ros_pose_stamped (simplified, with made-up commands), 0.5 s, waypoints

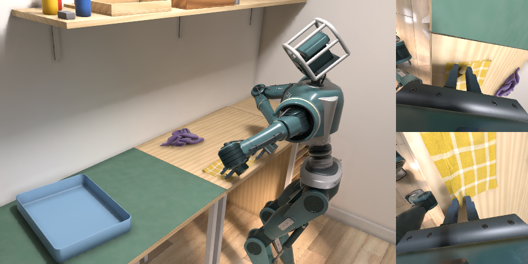R 261 -89 809, 46 -10 -88, 86 -22 47, 19. L 331 177 807, 50 -10 -86, 84 -21 51, 19. Base. Camera -157 1657 1723, 36 -84 -41, -90 -42 6
right_pose: {position: {x: 0.2614, y: -0.0886, z: 0.8085}, orientation: {x: 0.765, y: 0.597, z: 0.155, w: 0.183}}
right_gripper: {position: 0.0187}
left_pose: {position: {x: 0.3308, y: 0.1769, z: 0.8072}, orientation: {x: 0.759, y: 0.595, z: 0.173, w: 0.199}}
left_gripper: {position: 0.0188}
base: {forward: 0.0000, left: 0.0000, turn_left: 0.000}

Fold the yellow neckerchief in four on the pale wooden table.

right_pose: {position: {x: 0.2346, y: -0.0812, z: 0.8481}, orientation: {x: 0.787, y: 0.614, z: 0.036, w: 0.042}}
left_pose: {position: {x: 0.3038, y: 0.1817, z: 0.8470}, orientation: {x: 0.784, y: 0.619, z: 0.043, w: 0.039}}
base: {forward: 0.0000, left: -0.0002, turn_left: 0.000}
